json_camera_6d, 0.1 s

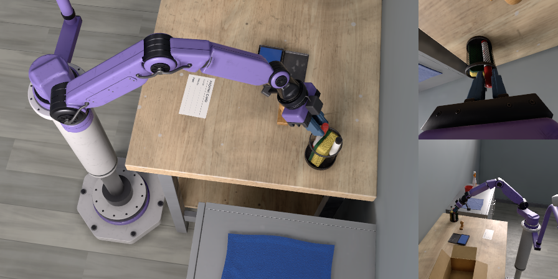R 269 -32 1353, 56 51 65, 39 -86 34, 19. Camera 2242, -3 -40 -92
{"arm": {"position": [0.269, -0.032, 1.353], "rotation": [-0.729, -0.064, 0.682, 0.389, -0.858, 0.336], "gripper": 0.019}}

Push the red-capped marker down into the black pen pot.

{"arm": {"position": [0.274, -0.033, 1.356], "rotation": [-0.729, -0.063, 0.682, 0.388, -0.859, 0.335], "gripper": 0.000}}
